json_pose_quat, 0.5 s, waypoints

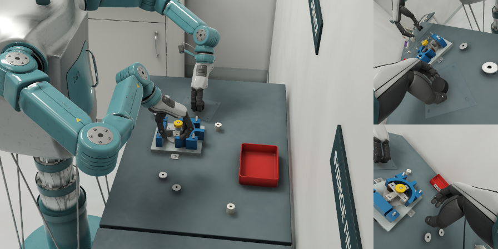R 420 -105 110, -1 0 -100, 99 12 -1, 36, tips 15 21 124, 24 72 125, 7 72 125. L 462 178 24, 0 0 -100, 0 100 0, 41, tips 15 -18 124, 24 -74 126, 6 -73 125. Base. Camera 600 -1296 1062, -9 79 -61, 99 12 0
{"right": {"position": [0.420, -0.105, 0.110], "rotation": [0.003, -0.664, -0.748, 0.002], "gripper": 0.036, "thumb": [0.015, 0.021, 0.124], "index": [0.024, 0.072, 0.125], "middle": [0.007, 0.072, 0.125]}, "left": {"position": [0.462, 0.178, 0.024], "rotation": [0.000, -0.002, 1.000, 0.000], "gripper": 0.041, "thumb": [0.015, -0.018, 0.124], "index": [0.024, -0.074, 0.126], "middle": [0.006, -0.073, 0.125]}, "base": [0.000, 0.000, 0.000]}

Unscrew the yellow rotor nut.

{"right": {"position": [0.419, -0.001, 0.095], "rotation": [0.003, -0.783, -0.622, 0.002], "index": [0.023, 0.072, 0.125]}, "left": {"position": [0.456, 0.182, 0.105], "rotation": [0.001, -0.002, 1.000, -0.001], "gripper": 0.063, "thumb": [0.015, -0.008, 0.125], "index": [0.024, -0.086, 0.126], "middle": [0.006, -0.086, 0.126]}}
